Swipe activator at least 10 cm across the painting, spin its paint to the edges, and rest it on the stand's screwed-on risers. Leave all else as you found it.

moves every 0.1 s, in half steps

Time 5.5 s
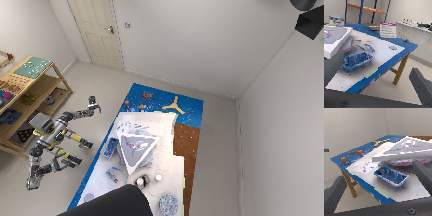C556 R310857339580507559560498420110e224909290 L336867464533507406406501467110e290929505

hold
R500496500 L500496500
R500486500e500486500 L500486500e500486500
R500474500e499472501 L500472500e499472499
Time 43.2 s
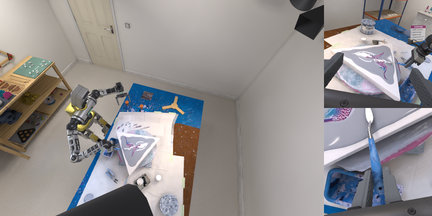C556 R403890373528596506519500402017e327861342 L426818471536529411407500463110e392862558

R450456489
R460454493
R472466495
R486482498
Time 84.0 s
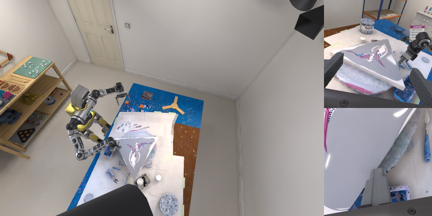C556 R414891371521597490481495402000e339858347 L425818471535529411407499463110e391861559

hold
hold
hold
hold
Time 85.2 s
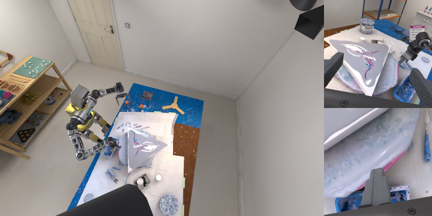C556 R414891371521597490481495402000e339858347 L425818471535529411407499463110e391861559

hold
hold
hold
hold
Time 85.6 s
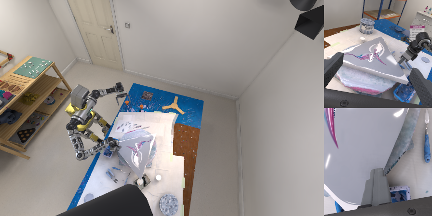C556 R414891371521597490481495402000e339858347 L425818471535529411407499463110e391861559

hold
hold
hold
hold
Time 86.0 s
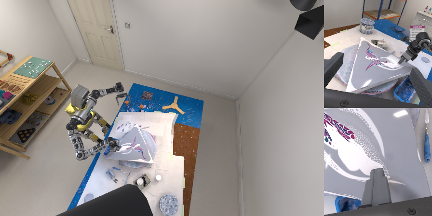C556 R414891371521597490481495402000e339858347 L425818471535529411407499463110e391861559

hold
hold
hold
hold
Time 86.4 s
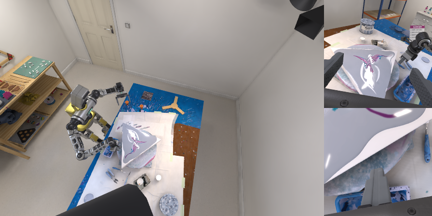C556 R414891371521597490481495402000e339858347 L425818471535529411407499463110e391861559

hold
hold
R492508564503496500500
R491524636508492500500
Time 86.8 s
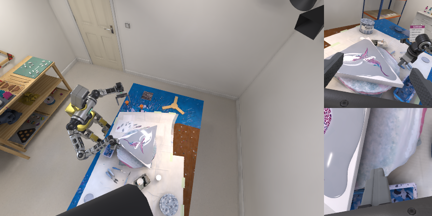C556 R413892380522597493483496402000e341859348 L425818471535529411407499463110e391861559

R527558697515488498500
R576586724518488495500
R621570695514490485500
R651538649510492474500
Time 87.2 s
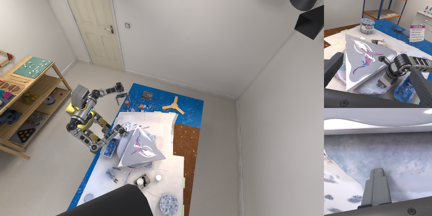C556 R432907423529596505491508401000e360868371 L426818471535529411407499463110e391861559

R656516602507496466500
R639508556503500462500
R615508523502502463500
R592508504499502469500
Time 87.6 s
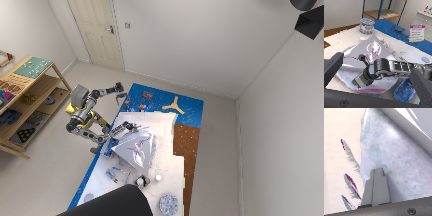C556 R461906435554584507494512401000e370866391 L425818471535529411407499463110e391861559

R571508495499502477500
R553510490499502483500
R539510490500502489500
R527510489498502493500
